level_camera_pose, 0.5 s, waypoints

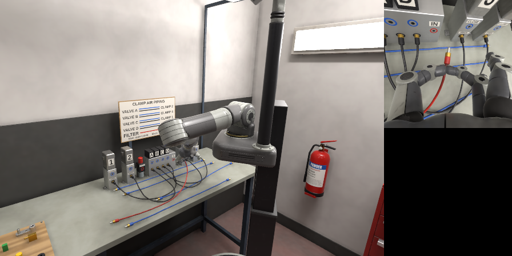R -35 611 1397, -11 77 62, 85 -25 46, 0, tips 0 -14 159, 30 95 177, 0 4 161, -30 95 176. Base. Camera 720, 1 27 96, 100 -2 0
R491653599489577562585475546000t500500500i500500500m500500500r500500500 B500500500

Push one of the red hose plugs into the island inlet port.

R482660605479576562577474558000t500523483m500468471
